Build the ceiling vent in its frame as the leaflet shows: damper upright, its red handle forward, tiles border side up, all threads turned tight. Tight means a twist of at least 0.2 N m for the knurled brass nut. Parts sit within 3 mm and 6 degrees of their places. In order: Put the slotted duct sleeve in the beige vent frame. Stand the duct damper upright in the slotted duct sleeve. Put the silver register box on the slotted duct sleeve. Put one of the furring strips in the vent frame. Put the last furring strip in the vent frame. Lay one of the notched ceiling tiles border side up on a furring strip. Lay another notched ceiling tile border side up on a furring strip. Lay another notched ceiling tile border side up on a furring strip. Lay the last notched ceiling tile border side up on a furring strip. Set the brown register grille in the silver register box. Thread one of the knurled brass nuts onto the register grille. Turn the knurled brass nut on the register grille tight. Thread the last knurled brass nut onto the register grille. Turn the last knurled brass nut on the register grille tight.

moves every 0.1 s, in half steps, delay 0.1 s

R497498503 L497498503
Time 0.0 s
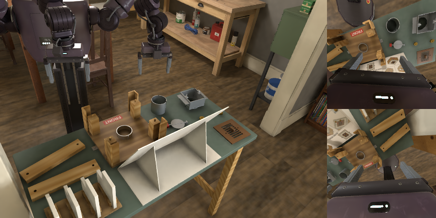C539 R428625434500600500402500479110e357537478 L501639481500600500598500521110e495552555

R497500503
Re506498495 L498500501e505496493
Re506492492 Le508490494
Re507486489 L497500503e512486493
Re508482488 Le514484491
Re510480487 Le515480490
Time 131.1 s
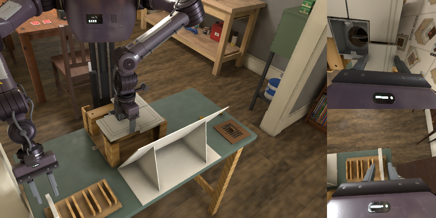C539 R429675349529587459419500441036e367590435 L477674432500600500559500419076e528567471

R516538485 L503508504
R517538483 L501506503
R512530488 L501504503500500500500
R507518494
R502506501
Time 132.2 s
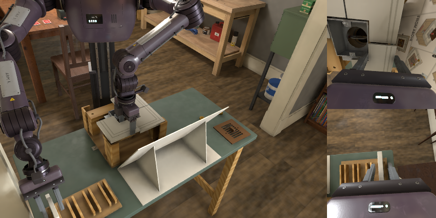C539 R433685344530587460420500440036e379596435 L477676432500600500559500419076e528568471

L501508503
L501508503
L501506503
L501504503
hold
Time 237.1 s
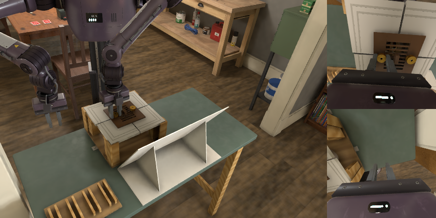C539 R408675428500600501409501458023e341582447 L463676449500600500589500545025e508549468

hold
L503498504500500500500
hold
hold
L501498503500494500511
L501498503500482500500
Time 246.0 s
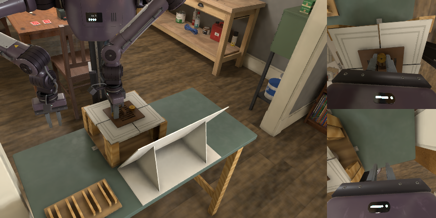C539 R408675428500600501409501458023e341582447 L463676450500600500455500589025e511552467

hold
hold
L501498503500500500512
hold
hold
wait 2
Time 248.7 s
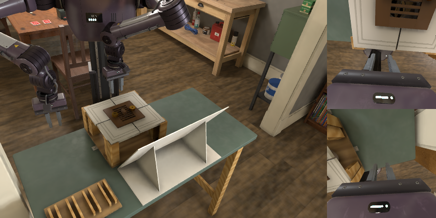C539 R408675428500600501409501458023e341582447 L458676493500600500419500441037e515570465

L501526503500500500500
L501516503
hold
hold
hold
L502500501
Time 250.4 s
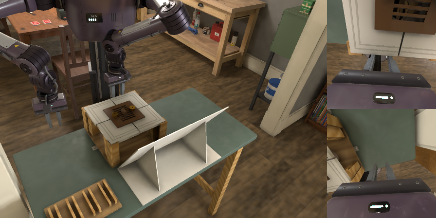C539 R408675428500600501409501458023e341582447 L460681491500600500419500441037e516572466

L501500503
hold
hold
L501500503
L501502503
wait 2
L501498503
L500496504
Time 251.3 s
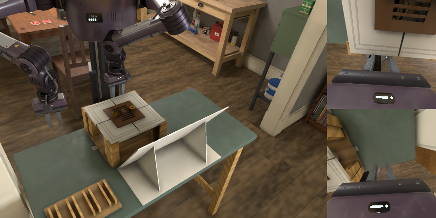C539 R408675428500600501409501458023e341582447 L460681491500600500419500441037e516572466

L498484508
L495470511
L501456512
L513448506
L543448485e562442527
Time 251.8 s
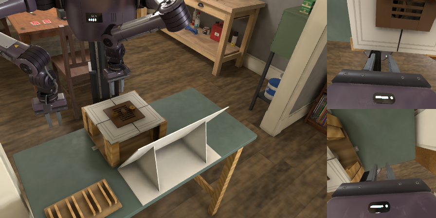C539 R408675428500600501409501458023e341582447 L459675493500600500419500441037e516569466

L573452466
L592452455
L596452450
L590454454
L576458460
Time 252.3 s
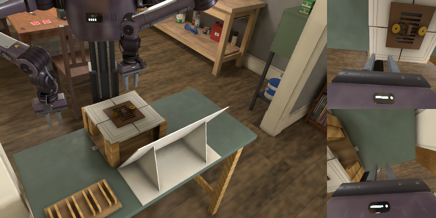C539 R408675428500600501409501458023e341582447 L481660482500600500419500441037e546552488

L561466469
L547476476
L533484482
L520490490
L510494498
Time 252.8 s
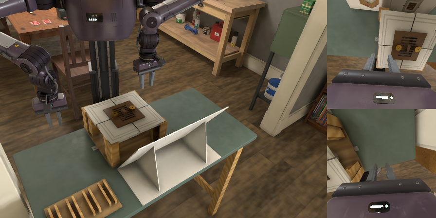C539 R408675428500600501409501458023e341582447 L495652475500600500419500441037e555549501

hold
hold
hold
hold
hold
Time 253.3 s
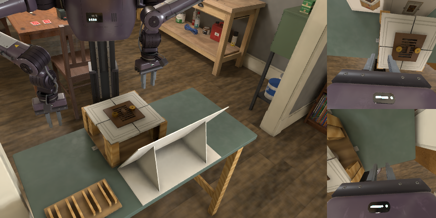C539 R408675428500600501409501458023e341582447 L496652474500600500419500441037e556549501

hold
hold
hold
hold
hold
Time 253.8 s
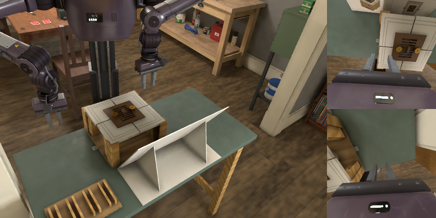C539 R408675428500600501409501458023e341582447 L496652474500600500419500441037e556549501

done
